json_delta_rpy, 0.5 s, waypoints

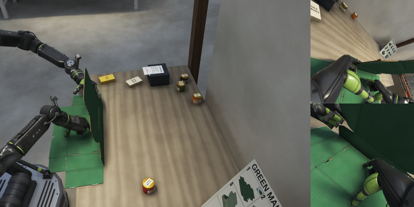R 454 49 17, -14 14 -98, 93 36 -8, 73, tips 13 -15 121, 19 105 124, 5 40 64, -9 37 59, -21 38 54. L 480 198 118, 10 -99 -8, -91 -13 39, 72, tips 15 16 122, 18 -102 125, 6 -40 64, -9 -38 58, -21 -37 55. Base. Camera 823 -827 989, -1 75 -67, 100 2 1

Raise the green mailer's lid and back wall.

{"right": {"position": {"x": -1.7, "y": -3.0, "z": -7.5}, "rotation": {"roll": -0.7, "pitch": 1.0, "yaw": -0.4}, "grip": 0.73, "thumb": {"thumb_x": 0.7, "thumb_y": 0.0, "thumb_z": 0.0}, "index": {"index_x": 4.6, "index_y": -4.3, "index_z": 1.6}, "middle": {"middle_x": 0.0, "middle_y": 0.0, "middle_z": -0.1}, "ring": {"ring_x": -0.4, "ring_y": -0.9, "ring_z": 1.4}, "little": {"little_x": 0.6, "little_y": -0.6, "little_z": 0.5}}, "left": {"position": {"x": -29.1, "y": -8.1, "z": -15.7}, "rotation": {"roll": 5.9, "pitch": -8.1, "yaw": -1.2}, "grip": 0.74, "thumb": {"thumb_x": 0.0, "thumb_y": -0.1, "thumb_z": -0.5}, "index": {"index_x": -0.3, "index_y": -0.5, "index_z": -0.3}, "middle": {"middle_x": 0.0, "middle_y": 0.0, "middle_z": -0.1}, "ring": {"ring_x": 0.0, "ring_y": 0.1, "ring_z": 0.7}, "little": {"little_x": 0.5, "little_y": -0.1, "little_z": -0.2}}, "base": {"forward": -0.4, "left": 0.1, "turn_left": 0.0}}
